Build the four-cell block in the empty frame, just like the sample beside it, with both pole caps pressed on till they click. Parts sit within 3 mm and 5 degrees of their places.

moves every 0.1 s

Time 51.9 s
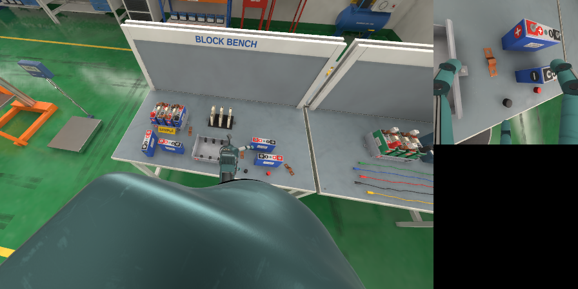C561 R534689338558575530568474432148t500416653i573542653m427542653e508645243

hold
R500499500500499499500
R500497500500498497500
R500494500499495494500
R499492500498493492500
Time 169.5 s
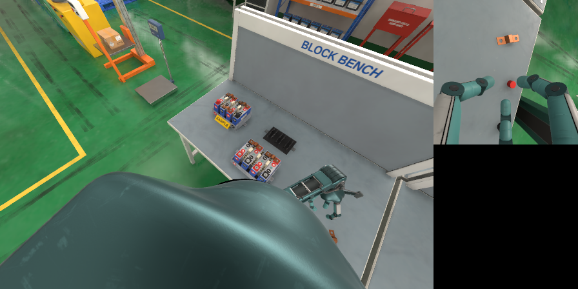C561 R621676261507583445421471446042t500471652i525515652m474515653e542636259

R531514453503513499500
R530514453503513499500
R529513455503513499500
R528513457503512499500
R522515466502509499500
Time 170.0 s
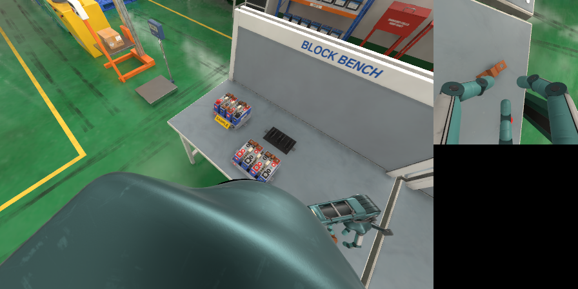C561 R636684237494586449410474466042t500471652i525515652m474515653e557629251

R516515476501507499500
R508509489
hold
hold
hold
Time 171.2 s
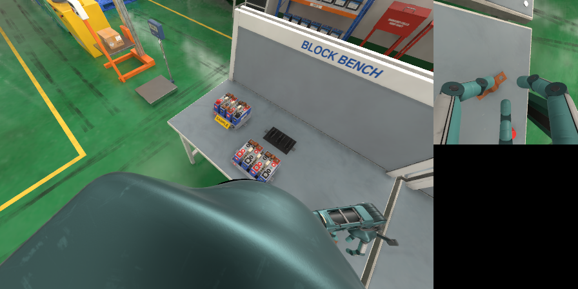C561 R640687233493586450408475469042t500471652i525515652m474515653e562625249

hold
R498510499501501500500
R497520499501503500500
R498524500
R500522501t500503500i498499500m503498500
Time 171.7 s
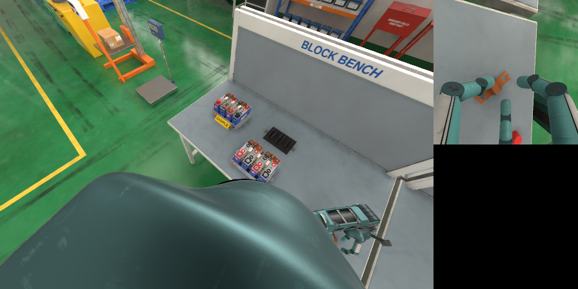C561 R639694233492587451407475472042t500471652i525515652m474515653e564624249

R500516501t500508500i493496500m508495500
R500509500t500512500i490494500m510494500
Rt500503499i496498499m505497498
Rt500501500i499499500m502499499
Ri497498500
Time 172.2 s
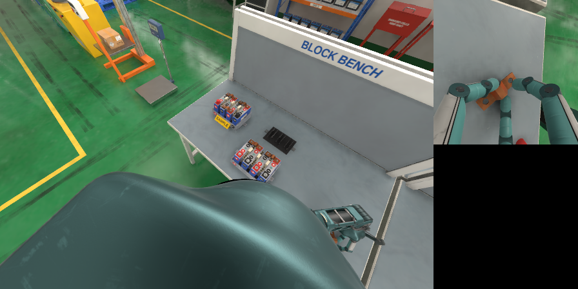C561 R639699233492587451407475472026t500478652i518511652m482511652e565623249

Rt500505499i496498499m504497499
Rt500506498i494497497m507496497
Ri496498498
hold
Rm506497498
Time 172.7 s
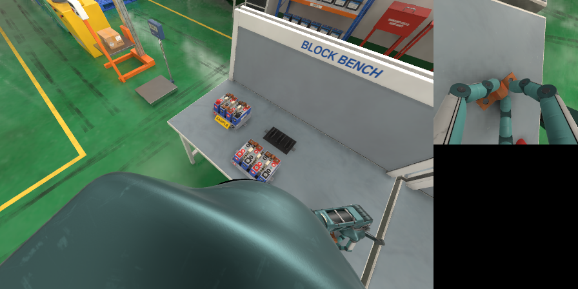C561 R639699233492587451407475472020t500480652i513507650m483510652e565623249

hold
hold
R497490503500499500500
R492481507500497500500
R481477517500494500500
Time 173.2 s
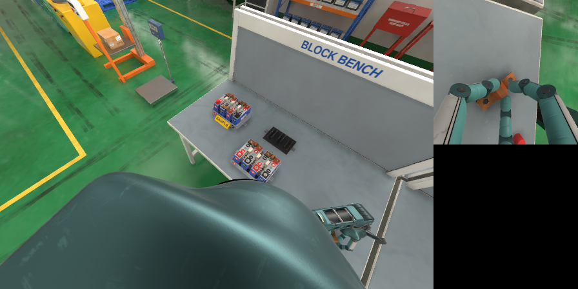C561 R637695234493587451408475470020t500480652i512507650m483510652e561626249

R471476526500492500500
R466477531500490500500
R464479533500490500500
R464480534500490501500
R464480533499489501500
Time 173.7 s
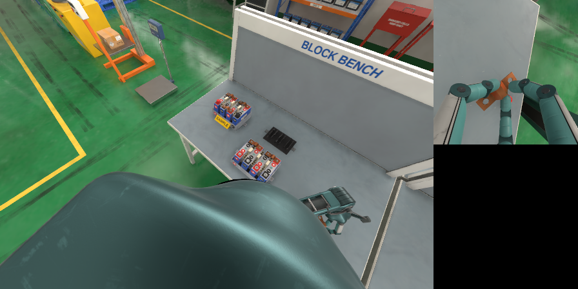C561 R620683250503587451415476454020t500480652i512507650m483510652e541638252

R464481533499489501500
R463482534500489501500
R463482535500489501500
R463483535500489501500
R463484535500490501500
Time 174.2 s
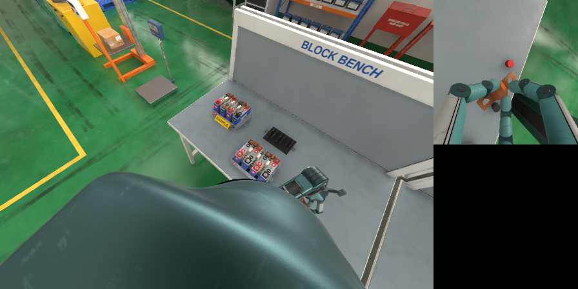C561 R601673268513587452427476436020t500480652i512507650m483510652e527642254

R463485535500489501500
R463486535500489500500
R462487535500489500500
R462489536500489501500
R462490536500489501500
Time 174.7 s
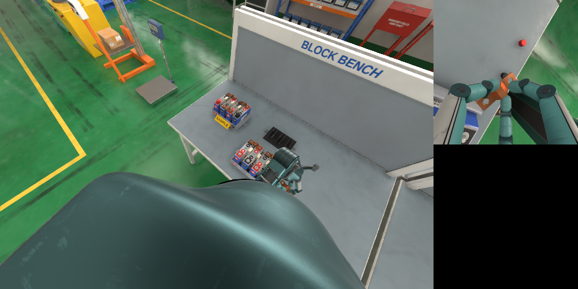C561 R581665287523587456442476422020t500480652i512507650m483510652e519643256

R462492536500489501500
R462494536500488500500
R462496537500488500500
R462499536500489501500
R463502535500489501500
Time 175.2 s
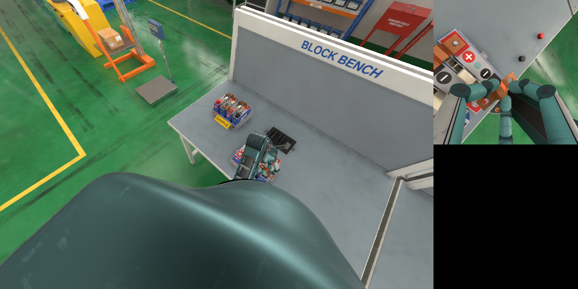C561 R560662307532587461460475412019t500480652i512507650m483510652e515643261

R466505532500490500500
R475508524501493500500
R485511514501496501500
R494508505
R498503501500499501500
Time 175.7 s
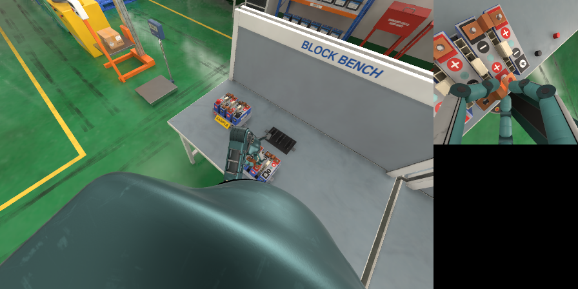C561 R549666318536587465470475408019t500480652i512507650m483510652e512642264

hold
hold
R501504501498501501500
R501508501496501502500
R500509501
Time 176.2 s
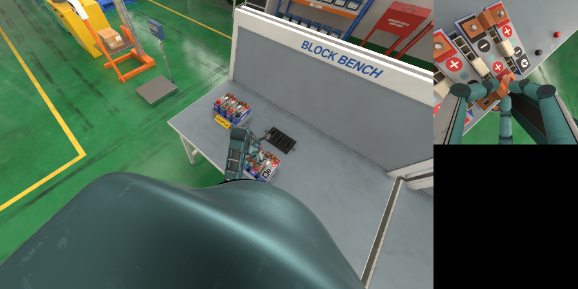C561 R549668318534586463471472409019t500480652i512507650m483510652e512642265

R500508501499500501500
R500507500
R500506500
R500504499
R500502500
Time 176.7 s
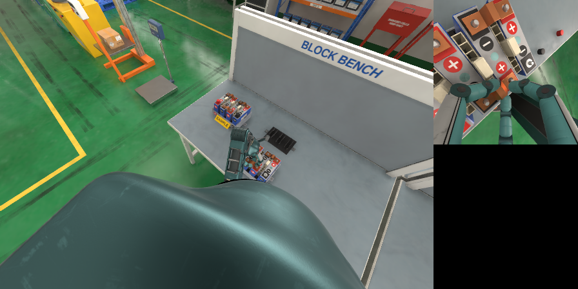C561 R549672318534586462471471409019t500480652i512507650m483510652e512642265

R500501500
hold
Rt500503499i501501500m505498498
Ri502501501m505499498
Rm505499498
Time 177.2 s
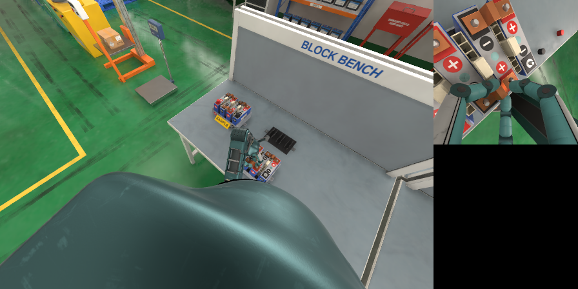C561 R549672318534586462471471409020t500480652i513508650m483510652e512642264

Rm505499498
Rm504499498
Rm504499499
Rm504499499
hold
Rt500501500m502499499
Rt500499500m500500499
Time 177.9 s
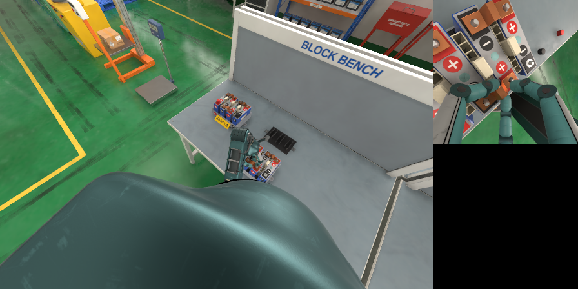C561 R549672318534586462471471409021t500479652i514508651m483510652e512642264

R500499500i501501500m499500500
Rt500499500i502501500m498501500
Rt500498500i503502500m498501500
Rt500497500i503502500m497502500
Ri504502500
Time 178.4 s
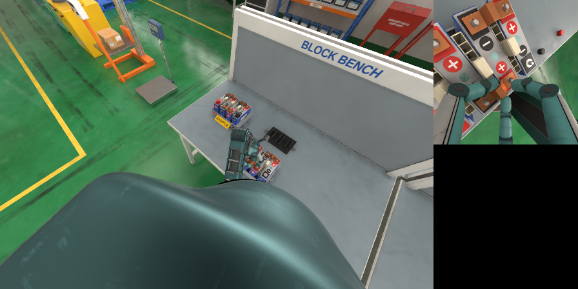C561 R549672318534586462471471409027t500476653i517510651m481511652e512642264

Rt500498500i504502501m497502500
Ri504502501
Ri503502501
hold
hold
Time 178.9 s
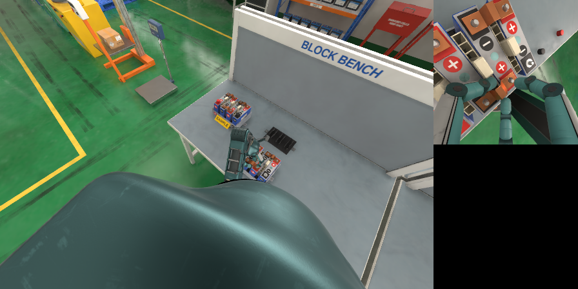C561 R549672318534586462471471409034t500474653i521512652m478513652e512642264

R501490498t500496500i504502501m497502501
R504480493501500501500
R513480480503501503500
R522486467504501505500
R529492459505501506500
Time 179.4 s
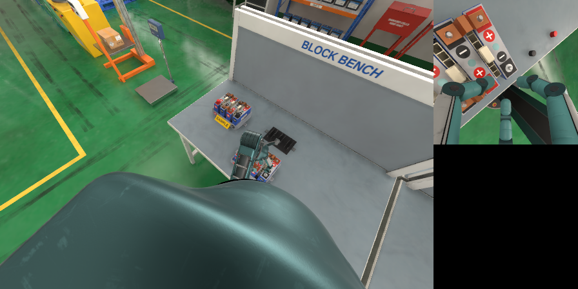C561 R555664308529590466472474408041t500471653i525514653m475514653e514643261

R532497457506501506500
R533502458506501506500
R534506459506501506500
R534509460506501505500
R534512460506501505500
